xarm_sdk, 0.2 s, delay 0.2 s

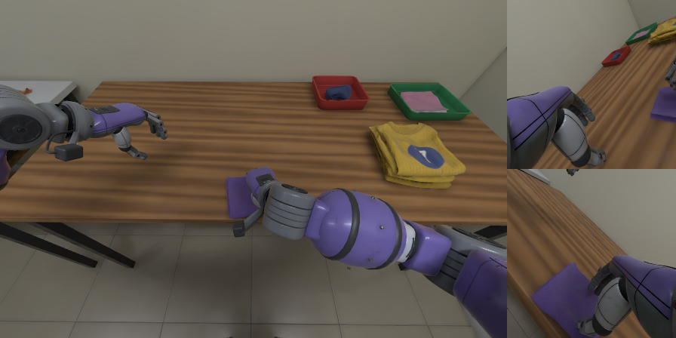R 436 -9 50, 17 0 -98, 94 29 16, 47, tips 15 16 124, 21 78 125, 4 78 125, -12 78 122. L 503 240 178, 19 -12 -97, -84 49 -23, 49, tips 15 -15 124, 21 -79 125, 3 -80 126, -13 -80 122. Base. Head 0 52. Camera 168 0 506, 62 0 -78, 0 -100 0
right.set_servo_cartesian([436.0, -9.3, 50.1, 170.5, 3.0, 106.8])
right.set_gripper_position(417)
right.move_thumb(14.9, 15.8, 124.1)
right.move_index(20.9, 77.9, 125.4)
right.move_middle(4.3, 77.9, 125.3)
right.move_ring(-12.5, 78.1, 122.0)
left.set_servo_cartesian([502.5, 240.2, 177.7, -167.0, -0.1, -120.2])
left.set_gripper_position(437)
left.move_thumb(14.5, -15.0, 124.3)
left.move_index(20.9, -79.0, 125.4)
left.move_middle(3.5, -79.6, 125.7)
left.move_ring(-12.8, -79.8, 121.8)
base.move(0.0, 0.0, 0.0)
head.move(0.0, 51.7)

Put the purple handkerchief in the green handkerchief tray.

right.set_servo_cartesian([408.7, -2.1, 24.4, 161.0, 0.6, 98.0])
right.set_gripper_position(446)
right.move_thumb(15.0, 14.6, 124.1)
right.move_index(20.9, 78.8, 125.4)
right.move_middle(4.3, 79.1, 125.3)
right.move_ring(-12.5, 79.3, 122.0)
left.set_servo_cartesian([502.6, 240.3, 177.6, -167.0, -0.1, -120.2])
left.set_gripper_position(438)
left.move_thumb(14.6, -14.8, 124.3)
left.move_index(20.9, -78.7, 125.4)
left.move_middle(3.5, -79.1, 125.6)
base.move(0.1, -0.2, 0.0)
head.move(-0.1, 51.7)
